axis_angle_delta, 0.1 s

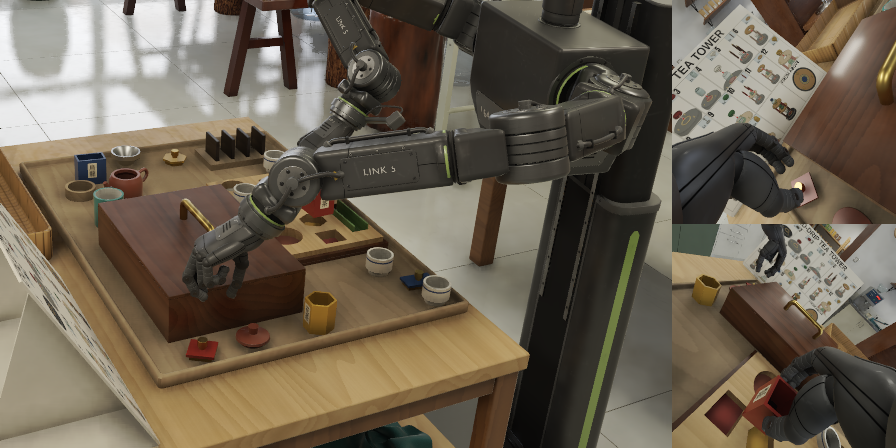R 449 6 907, 0 0 -100, 97 24 0, 33, tips 13 17 104, 20 63 105, 6 63 105, -8 35 47, -18 35 43. L 682 266 898, -1 0 -100, -98 20 1, 24, tips 12 -21 104, 20 -57 106, 5 -58 105, -9 -34 55, -18 -33 50. Base. Camera 978 1397 1614, -33 -82 -46, -94 33 9

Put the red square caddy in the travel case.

right position: -1.6 2.6 -0.5; rotation: -0.02 0.02 -1.00 3.7; gripper: 1.8; thumb: 0.1 1.8 -0.4; index: -0.1 -0.9 -0.2; middle: 0.0 -0.8 -0.2; ring: 0.0 0.0 0.0; little: 0.1 -0.1 0.1
left position: 2.0 1.8 -2.7; rotation: 0.03 -0.38 -0.93 1.3; gripper: 2.4; thumb: 0.0 0.0 0.0; index: 0.0 0.0 -0.1; middle: 0.0 0.0 0.0; ring: 0.0 0.0 0.0; little: 0.1 0.0 0.0
